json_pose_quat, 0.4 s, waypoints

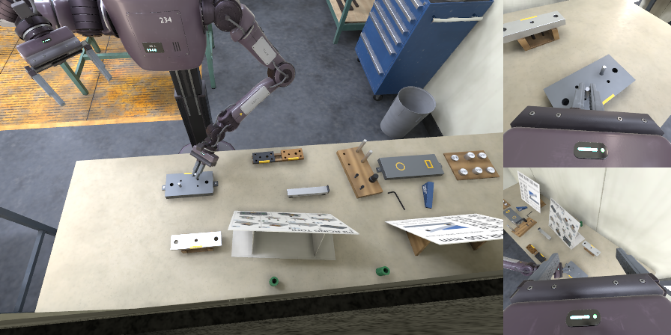R 451 -128 1477, 57 49 -65, 69 -72 6, 110. L 419 36 925, 60 -50 -62, -63 -77 1, 9. Base. Camera 938 216 1922, -47 6 -88, 9 100 2
{"right": {"position": [0.451, -0.128, 1.477], "rotation": [0.128, -0.839, -0.352, -0.396], "gripper": 0.110}, "left": {"position": [0.419, 0.036, 0.925], "rotation": [0.153, 0.849, -0.301, 0.407], "gripper": 0.009}, "base": [0.000, 0.000, 0.000]}

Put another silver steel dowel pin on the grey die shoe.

{"right": {"position": [0.451, -0.127, 1.477]}, "left": {"position": [0.420, 0.037, 0.923], "rotation": [0.153, 0.849, -0.300, 0.406], "gripper": 0.000}}
